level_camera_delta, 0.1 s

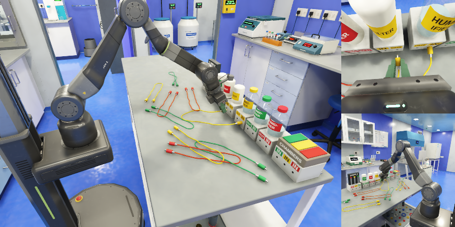R 248 496 827, 45 89 13, 26 0 -97, 13. Base. Camera 547, -1 53 85, 100 2 0

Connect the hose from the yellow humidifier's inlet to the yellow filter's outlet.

R509506503500500500487 B500500500
